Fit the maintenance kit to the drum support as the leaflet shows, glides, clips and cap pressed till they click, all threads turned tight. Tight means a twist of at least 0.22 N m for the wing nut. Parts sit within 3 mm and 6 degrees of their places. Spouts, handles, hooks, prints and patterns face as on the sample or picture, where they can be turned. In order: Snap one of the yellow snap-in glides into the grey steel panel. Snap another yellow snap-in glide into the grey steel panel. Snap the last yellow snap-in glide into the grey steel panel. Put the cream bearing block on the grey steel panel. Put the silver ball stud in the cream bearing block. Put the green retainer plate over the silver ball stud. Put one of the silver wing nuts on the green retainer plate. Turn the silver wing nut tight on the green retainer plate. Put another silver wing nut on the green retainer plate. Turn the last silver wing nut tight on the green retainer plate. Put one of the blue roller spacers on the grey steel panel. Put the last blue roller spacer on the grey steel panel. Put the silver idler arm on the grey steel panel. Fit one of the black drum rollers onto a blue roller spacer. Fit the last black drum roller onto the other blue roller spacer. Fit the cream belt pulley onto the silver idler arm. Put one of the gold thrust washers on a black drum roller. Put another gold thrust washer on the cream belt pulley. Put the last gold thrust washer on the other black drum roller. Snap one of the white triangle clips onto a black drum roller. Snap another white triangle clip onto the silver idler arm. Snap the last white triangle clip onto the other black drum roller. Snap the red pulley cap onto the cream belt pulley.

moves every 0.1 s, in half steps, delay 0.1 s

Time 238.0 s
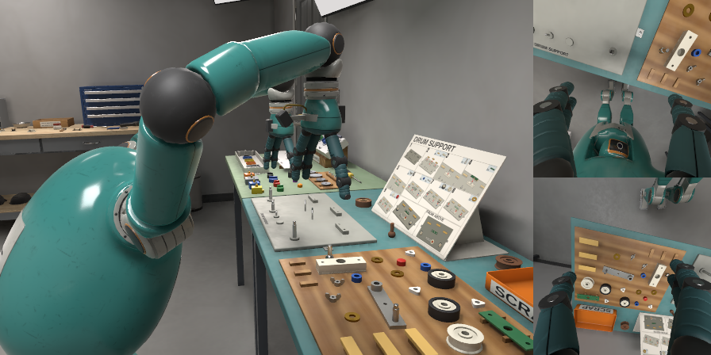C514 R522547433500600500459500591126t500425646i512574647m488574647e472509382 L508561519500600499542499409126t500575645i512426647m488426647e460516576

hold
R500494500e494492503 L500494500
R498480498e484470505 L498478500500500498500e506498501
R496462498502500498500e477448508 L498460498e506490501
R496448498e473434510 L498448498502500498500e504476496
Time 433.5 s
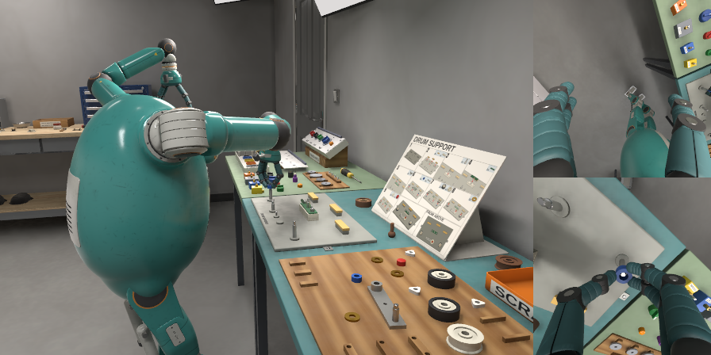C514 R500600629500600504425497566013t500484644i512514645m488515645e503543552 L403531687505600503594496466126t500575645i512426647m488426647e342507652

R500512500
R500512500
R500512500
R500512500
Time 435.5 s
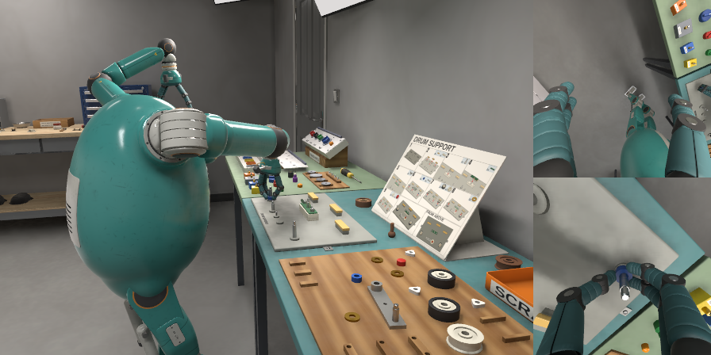C514 R501611629500600504425497566013t500484644i512513645m488514645e501548552 L403531687505600503594496466126t500575645i512426647m488426647e342507652

R500492500
hold
hold
hold
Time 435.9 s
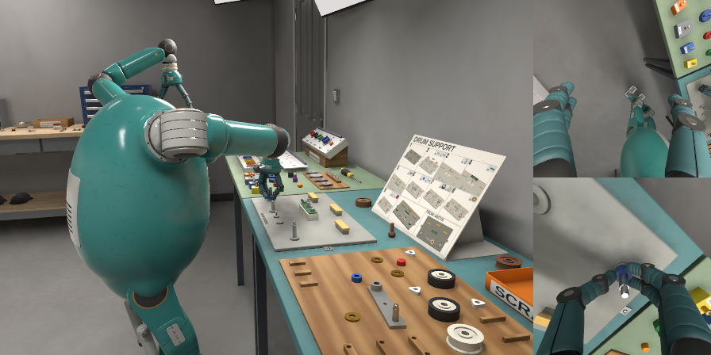C514 R501611629500600504425497566013t500484644i512514645m488514645e502548552 L403531687505600503594496466126t500575645i512426647m488426647e342507652

hold
R500494500t500509497i500494498m500493498
Rt500501500i500499500m500499500 L500500500
R500496500t500499500i500501500m500501500
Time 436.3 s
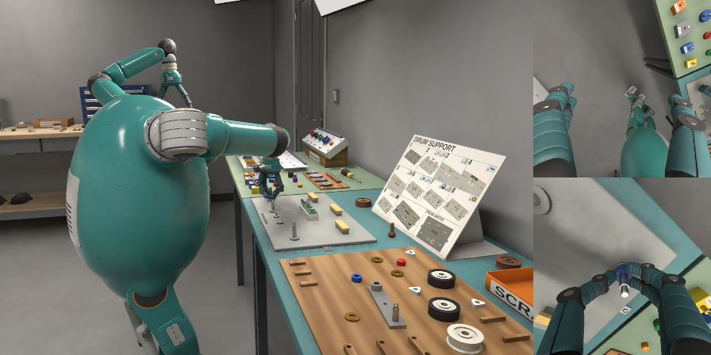C514 R500610629500600504425497566013t500484644i512514645m488515645e502548552 L403531687505600503594496466126t500575645i512426647m488426647e342507652

Rt500498500i500503500m500503500
Rt500497500i500504500m500504500
Rt500495500i500506500m500505500
Rt500495500i500506500m500506500
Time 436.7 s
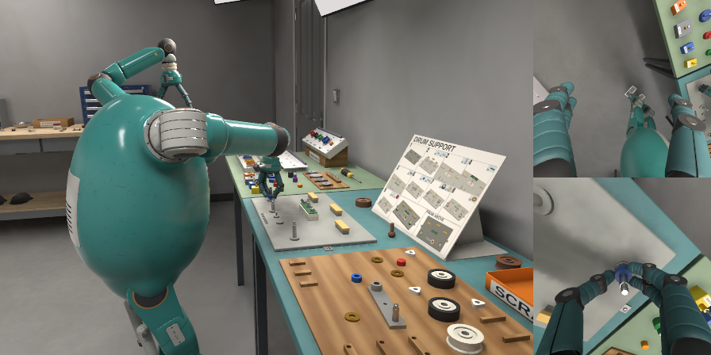C514 R501609629500600504425497566019t500481645i512516646m488518646e502548552 L403531687505600503594496466126t500575645i512426647m488426647e342507652

Rt500496500i500505501m500504501
hold
Ri500502501
Rt500499500
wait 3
R500484498
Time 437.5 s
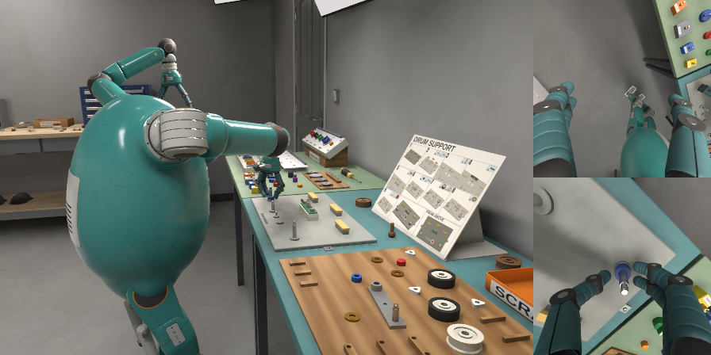C514 R500609629500600504425497566030t500476645i512523647m488523647e502548552 L403531687505600503594496466126t500575645i512426647m488426647e342507652

R500452498
R505426486
R512416457
R524430424500500502500
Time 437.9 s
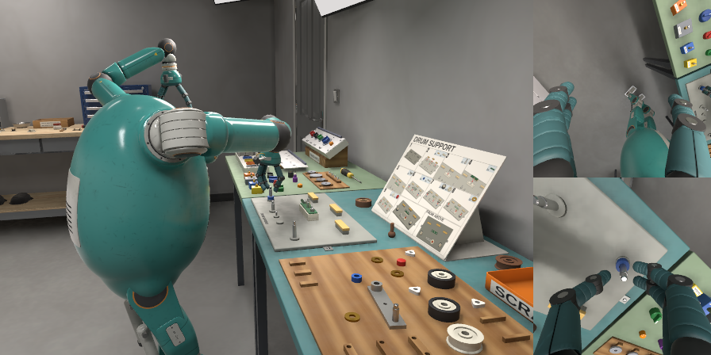C514 R501600627500600504425497566031t500476645i512523647m488523647e505543550 L403531687505600503594496466126t500575645i512426647m488426647e342507652

R533464397
R538492380
R538500376498500502500
R538502376
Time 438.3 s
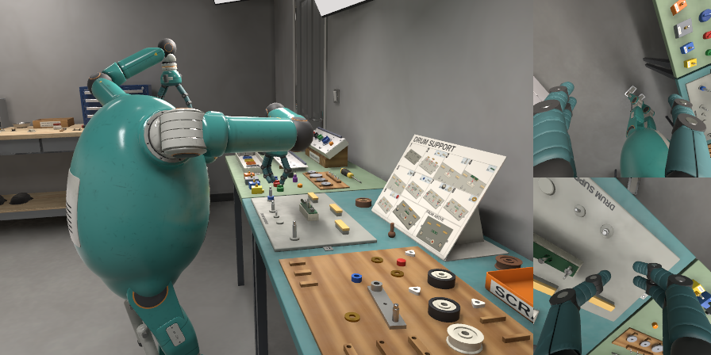C514 R507591607500600505425497566031t500476645i512523647m488523647e520541531 L403531687505600503594496466126t500575645i512426647m488426647e342507652

R539502374498500502500
R540502376498500504500
R540502376
R540502376
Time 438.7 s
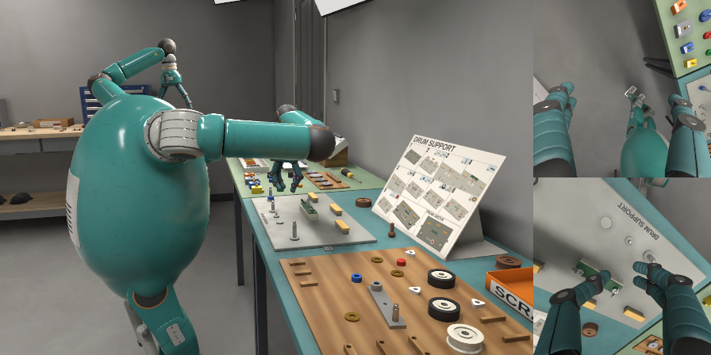C514 R515591581499600505425496566031t500476645i512523647m488523647e530543505 L403531687505600503594496466126t500575645i512426647m488426647e342507652

R540502376
R540502378498500502500
R538502378
R540500378
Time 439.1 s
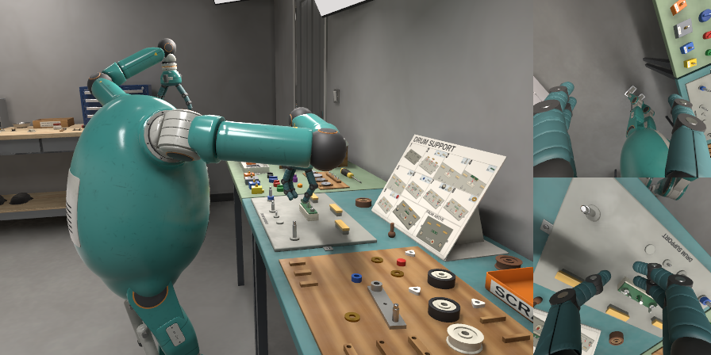C514 R523591554498600505425495566031t500476645i512523647m488523647e531542477 L403531687505600503594496466126t500575645i512426647m488426647e342507652

R540500378
R538500378500500502500
R538502378
R540502378
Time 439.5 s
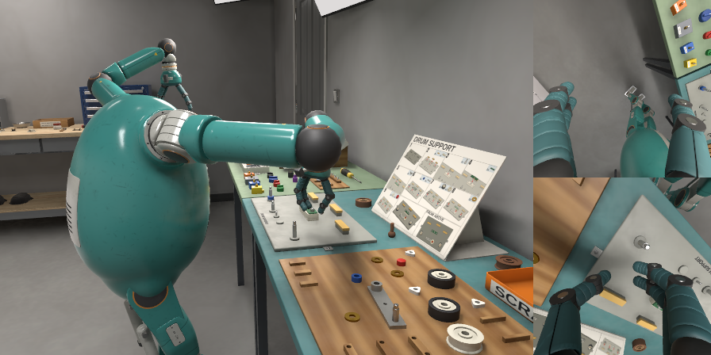C514 R531591527497600505425494566031t500476645i512523647m488523647e522535451 L403531687505600503594496466126t500575645i512426647m488426647e342507652

R540500378
R540500378
R540500378498500502500
R540502378
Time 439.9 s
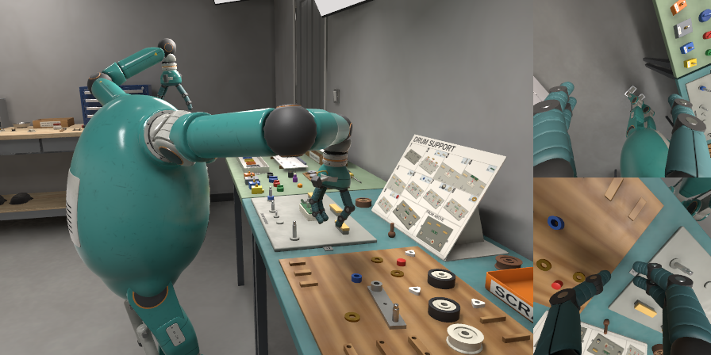C514 R540591501496600505425494566031t500476645i512523647m488523647e507523433 L403531687505600503594496466126t500575645i512426647m488426647e342507652

R540506378
R535524395500500500500
R526550424
R515562459
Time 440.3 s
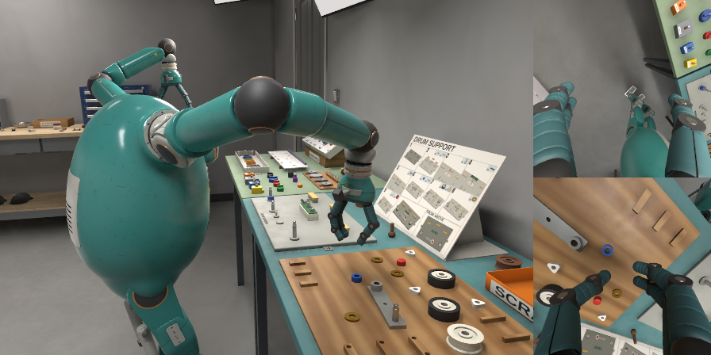C514 R548593475495600505425493566031t500476645i512523647m488523647e496513426 L403531687505600503594496466126t500575645i512426647m488426647e342507652

R507552485
R502534498
R498514500
R498504500
